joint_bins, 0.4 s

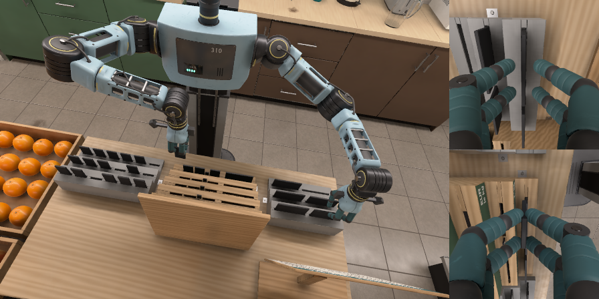R joints 106 30 -108 121 98 -76 -89, 355 -56 1017, 0 -1 -100, -100 6 0, 0, tips 19 -8 131, 19 9 131, -19 7 130, -19 -9 130. L joints 50 59 -37 69 -115 98 -5, 508 499 975, 0 1 -100, 100 -7 0, 19, tips 19 18 131, 19 -17 131, -19 -17 131, -19 18 131. Torso joints 762. Base. Camera 858 76 1754, -58 3 -82, -8 99 9

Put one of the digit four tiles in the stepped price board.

111 67 130 56 131 129 118 1 128 128 128 128 128 128 128 128 128 128 128 128 128 128 128 129 128 128 129 44 128 128 128 128 128 128 128 128 128 128 128 128 128 128 128 128
